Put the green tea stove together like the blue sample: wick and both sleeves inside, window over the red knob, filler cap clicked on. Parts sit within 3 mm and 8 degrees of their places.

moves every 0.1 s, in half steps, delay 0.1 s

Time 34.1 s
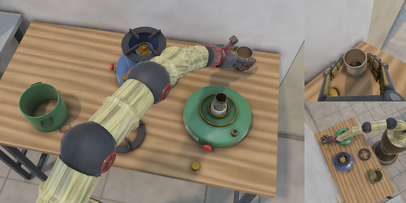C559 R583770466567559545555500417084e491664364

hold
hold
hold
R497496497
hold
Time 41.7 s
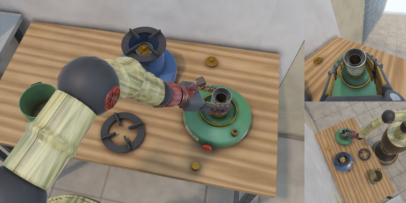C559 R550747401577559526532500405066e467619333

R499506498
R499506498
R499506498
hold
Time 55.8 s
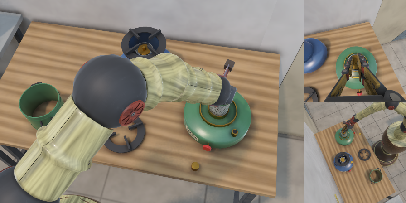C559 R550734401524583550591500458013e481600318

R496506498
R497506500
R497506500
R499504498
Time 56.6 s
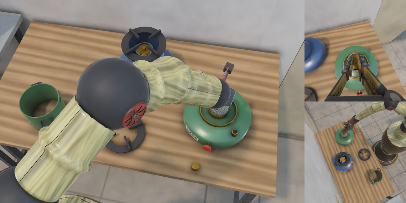C559 R550737401524583550591500458013e481602318

hold
R496500498500500500510
R496500498500500500508
hold
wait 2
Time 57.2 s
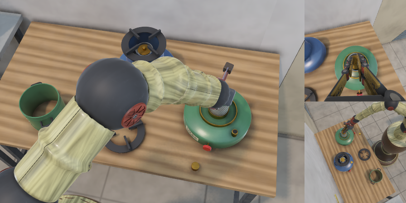C559 R550737401524583550591499458013e481602318

hold
hold
hold
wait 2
R497478500
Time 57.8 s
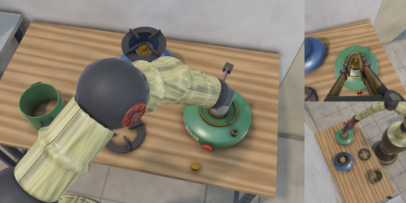C559 R550738401524583550591500458021e481602318

R489458499500500500519
R462450500502500499500
R428460497
R401470498503502500500
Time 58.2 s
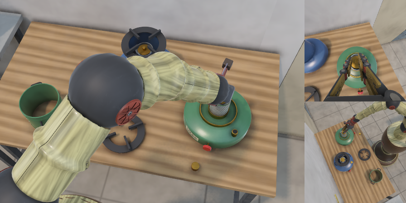C559 R548732401524583550591500458021e478598317

R388478498504502499500
R383488499
R385492498504500499500
R386496499506500498500
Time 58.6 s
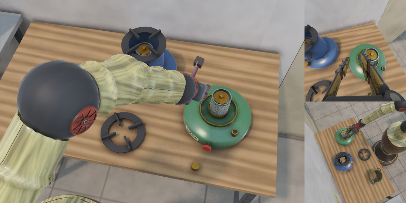C559 R526727401526581552590500456040e463594310

R385498498506502498500
R384498496504502499500
R385498498504500499500
R386502499506500498500
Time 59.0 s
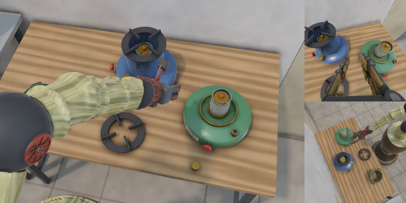C559 R502727401528579555589499455040e447597299

R388502498507500499500
R387502497507500499500
R387504497507500499500
R388506498506502498500
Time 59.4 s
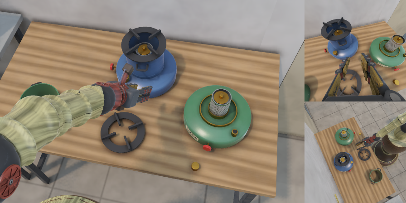C559 R478728401530576558589499454040e437603288

R388506498506502498500
R388508498504500499500
R388510498506500501500
R388510498506500501500
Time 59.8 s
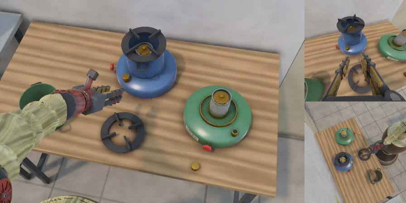C559 R454729400533572560588499452040e433608282

R388510498506500498500
R389512500506500498500
R389516500504500499500
R389518500504500499500
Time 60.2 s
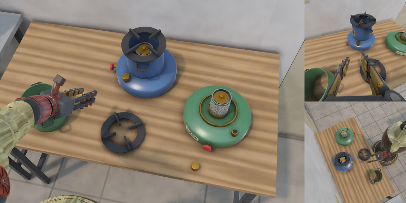C559 R430732400536569563587499451040e430612285

R391522498
R398526498504500502500
R412526499
R441528497503498500500
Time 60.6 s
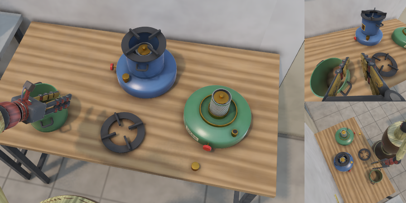C559 R408737400537567564587500450040e421616294

R468524498
R489514499
R497502500
hold
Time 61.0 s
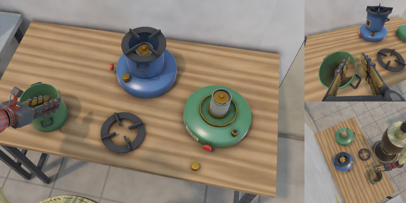C559 R399743400537566565587500451040e416620298

hold
hold
hold
R505496496
hold
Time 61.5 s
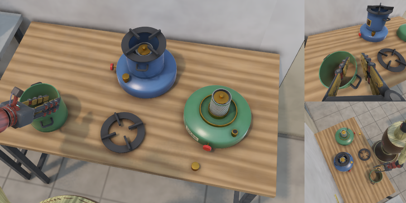C559 R398743400536566565587500451040e416620298

hold
Re465460549
R502498499
hold
hold
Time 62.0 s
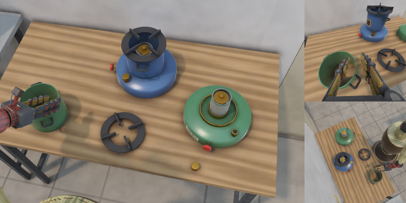C559 R399743400536566565587500451040e417620298

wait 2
R503518497500500500490
R504542499
R506554501
R504548502
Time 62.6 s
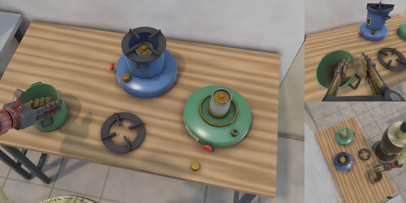C559 R399747400537567565587500451040e415622300

R502536499
R502524496
R500510497
hold
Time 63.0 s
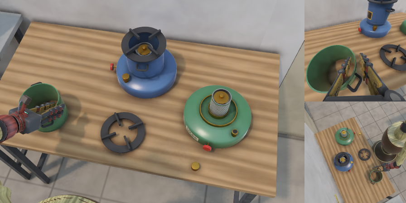C559 R400756401537566565587500451030e411626305

R500496497
R500496497500500500470
hold
hold
hold
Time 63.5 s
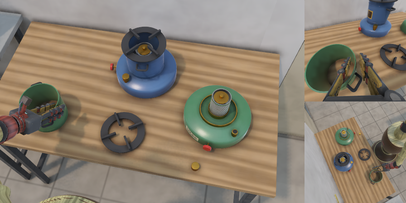C559 R400757401537567565587500451030e411626306

hold
hold
hold
hold
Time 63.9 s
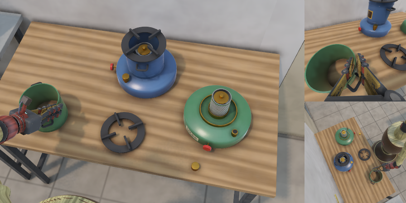C559 R400757401537567565587500451009e411626306

hold
hold
hold
hold
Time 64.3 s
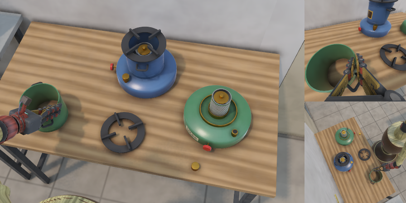C559 R400757401537567565587499451005e411626306

hold
hold
R506474498
R514448499503498503500
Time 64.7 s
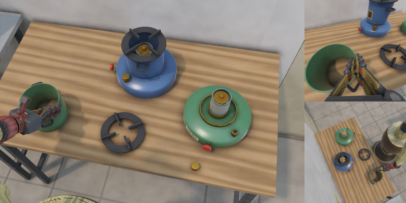C559 R400757401537567565587499451004e411626306

R534422501503496503500
R557412497501494502500
R576416498500492503500
R587424499500492503500
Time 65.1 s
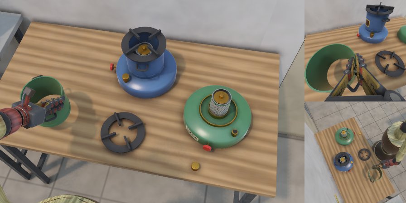C559 R410740401532568566590500456004e422614296

R594434501498492501500
R597440502496490501500
R599446505494490502500
R602448505495490504500
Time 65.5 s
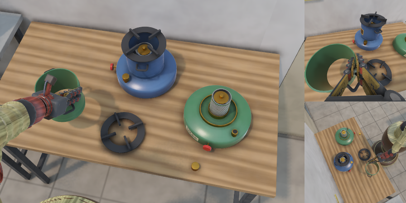C559 R427730401526570566593500463004e429607287

R602452505494490502500
R603454504493488503500
R605456505491488502500
R606458507491488502500
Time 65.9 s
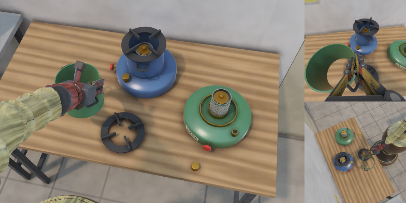C559 R449721403518575564596500473004e433598283

R606462507491486502500
R607464506493486503500e530466540
R608464503496486501500
R611462497497484500500
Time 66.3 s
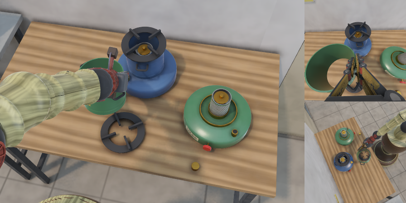C559 R470714405509579561599501484004e438587291

R612462492500484500500
R609466494504484499500
R607470493507484499500
R608470490508484501500
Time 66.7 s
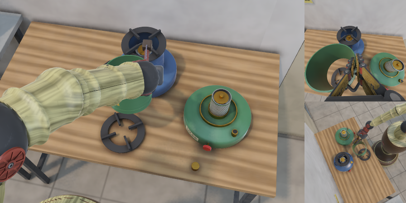C559 R496707404500578562600500499004e447589293

R608470484510486500500
R610472483511486501500
R607476483511486501500
R608480484511486501500
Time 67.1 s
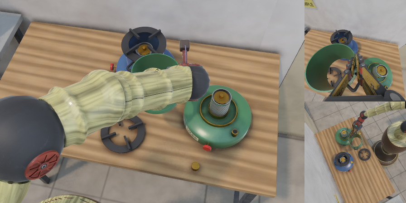C559 R516703402493574566600501510004e455592296

R608482487511488501500
R609484489511488501500
R609488492508488501500
R607492496507488502500
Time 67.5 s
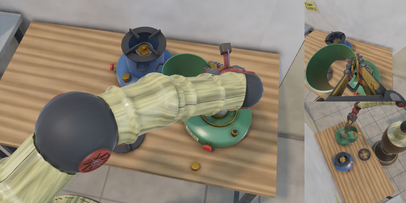C559 R542700399484569571598500522004e476599302

R608498503506490501500
R603508509506492501500
R586522523503494500500
R563530534501496502500
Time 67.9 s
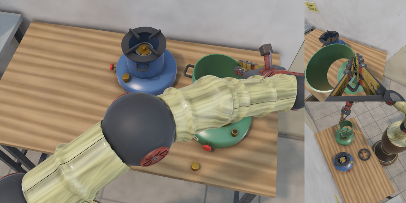C559 R561702401478567571596500529004e491607306

R536528535500498500500
R513520528
R499506514
hold
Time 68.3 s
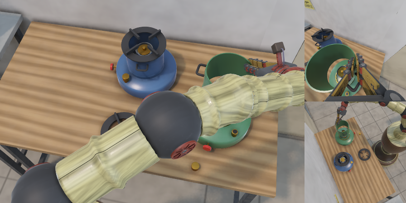C559 R569708408477567571595500531004e501617312

R496492498501500502500
hold
R498496501500500503500
hold
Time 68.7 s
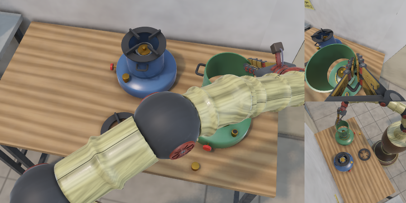C559 R569708408477567571595499531004e501617312

R494494499500500503500
hold
hold
R497494497
hold
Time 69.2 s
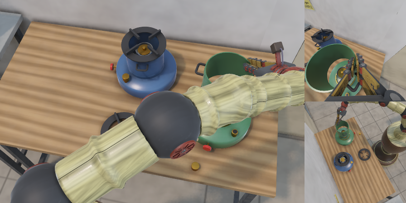C559 R569708408477566571595500531004e501617312

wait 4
R493492498
hold
R493492498
hold
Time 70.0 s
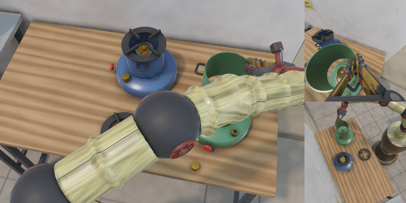C559 R568708408477566571595500531004e501617312

hold
R493508495500500500500
R491524495500498497500
R491544495
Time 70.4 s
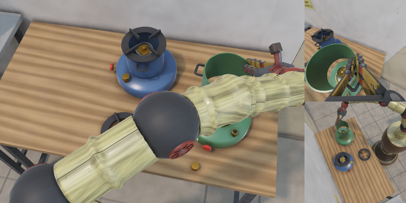C559 R568710407477567571595499531004e500617312

R495554497
R497562497
R499562498
R497556497
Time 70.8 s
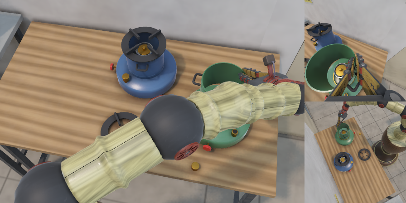C559 R567722407477567571595498532004e503622313

R495552497
R495536497
R496524498
R499508498
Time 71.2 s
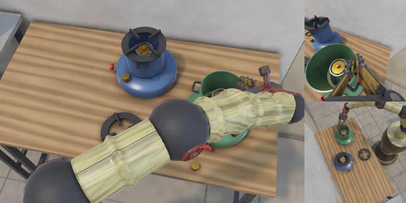C559 R567733407478567571595498532004e506628315

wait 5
R496494498
hold
hold
hold
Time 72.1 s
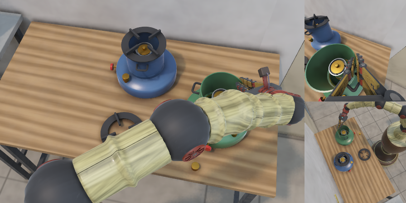C559 R567734407478567571595498532004e506629315

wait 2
R499496498
R499498498
R502500499
R502500499
R499502498
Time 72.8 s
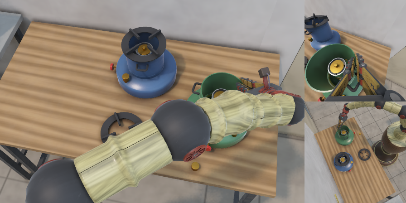C559 R568735407478567571595498532004e507630315

R497502500
R496504498
R497504497
R497506497
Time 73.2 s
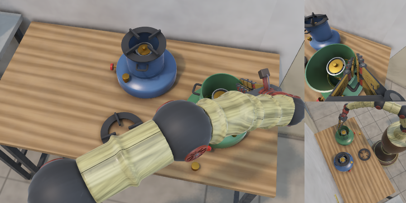C559 R568737408478567571595498532004e507631316

R499506498
R496504498500502503500
hold
hold
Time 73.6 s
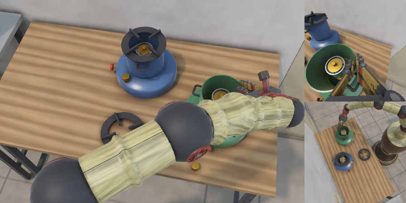C559 R568739407478567571595499531004e508632316

hold
hold
R497496500500500500524
hold
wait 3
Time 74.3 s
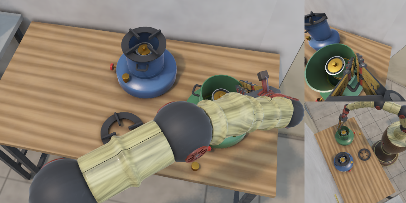C559 R568739408478567571595498531005e508632316

hold
hold
hold
hold
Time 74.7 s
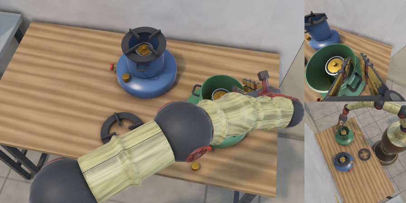C559 R568739408478567571595499531030e508632316

hold
R497474500
R496448498
R492418496
R481410495500498500540
